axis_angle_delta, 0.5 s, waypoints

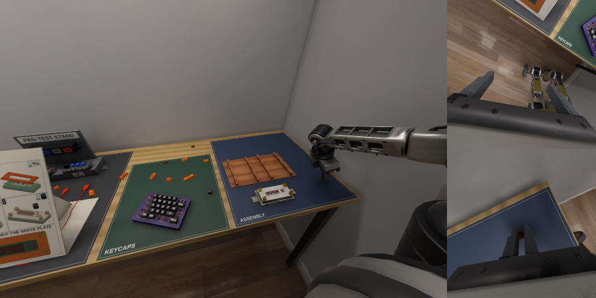R 298 -618 858, -20 -38 -90, -88 47 0, 12. L 297 312 1080, 0 0 -100, 0 -100 0, 110. Base. Head -29 36. Camera 117 -42 1301, 71 -39 -58, -48 -88 0

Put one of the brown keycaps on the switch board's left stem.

right position: 1.9 6.5 3.5; rotation: 0.00 -0.04 1.00 2.9; gripper: 0.9
left position: 0.0 0.0 0.0
base: 0.0 0.0 0.0
head: 0.1 0.0
